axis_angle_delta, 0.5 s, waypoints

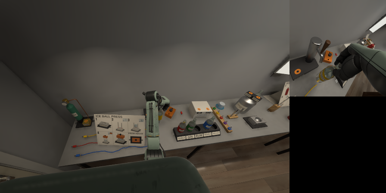R 235 594 288, 0 0 -100, 87 49 0, 15, tips 20 39 148, 27 72 150, 4 73 150, -16 66 146. Base. Head 83 46. Camera 39 80 982, 8 69 -72, 99 -12 0

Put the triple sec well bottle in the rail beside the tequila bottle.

position: 6.2 -1.2 4.6; rotation: -0.01 0.00 1.00 20.7; gripper: 0.1; thumb: 0.2 2.5 -0.9; index: -0.1 -1.7 -0.6; middle: 0.1 -1.2 -0.5; ring: 0.0 -0.1 0.0
base: 0.0 0.0 0.0
